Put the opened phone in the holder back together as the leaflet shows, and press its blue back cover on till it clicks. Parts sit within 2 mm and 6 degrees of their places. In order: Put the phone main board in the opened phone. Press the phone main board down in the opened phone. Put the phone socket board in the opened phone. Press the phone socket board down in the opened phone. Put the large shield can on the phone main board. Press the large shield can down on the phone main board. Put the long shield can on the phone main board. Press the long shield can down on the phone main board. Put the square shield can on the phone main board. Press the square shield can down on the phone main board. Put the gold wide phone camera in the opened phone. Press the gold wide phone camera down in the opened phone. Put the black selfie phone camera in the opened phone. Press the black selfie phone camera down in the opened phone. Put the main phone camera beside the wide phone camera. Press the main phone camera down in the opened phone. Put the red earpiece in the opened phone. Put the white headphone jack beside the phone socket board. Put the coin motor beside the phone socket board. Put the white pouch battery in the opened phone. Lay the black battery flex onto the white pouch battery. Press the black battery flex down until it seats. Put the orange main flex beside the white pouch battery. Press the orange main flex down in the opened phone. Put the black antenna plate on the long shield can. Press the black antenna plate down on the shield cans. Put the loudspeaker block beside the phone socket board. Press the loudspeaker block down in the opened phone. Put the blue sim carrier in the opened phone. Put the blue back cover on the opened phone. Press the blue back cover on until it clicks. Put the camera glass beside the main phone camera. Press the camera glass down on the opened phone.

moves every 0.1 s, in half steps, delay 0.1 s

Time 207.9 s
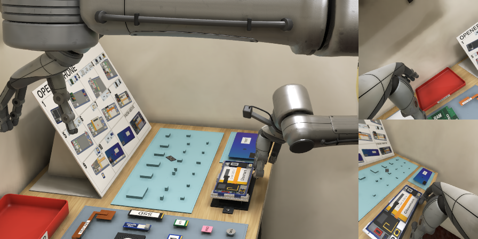C524 R547673567474595481500520598037t513514627i516589629m506547580r489543571e649620548 L440611495500600500597500477104t509510633i525388635m506387635r489387631e471537404

R494482616474420485500t499497502e487372689
R493488611489424486500e467378656
R494492609503426490500e457394619
R496500608515430497500e463416582
R500508606524432506500e472436555
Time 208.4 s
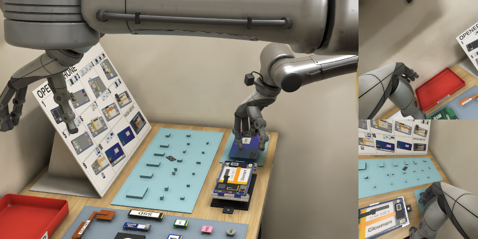C524 R546671596509592462441535572043t512510631i516592633m506547580r489543571e642591585 L440611495500600500597500477104t509510633i525388635m506387635r489387631e471536404

R503518596532432516500e485456533
R505526581532434525500e498470517
R507532560529446531500e505488503
R509532539523462530500e506502496
R508522515512478520500e505508494
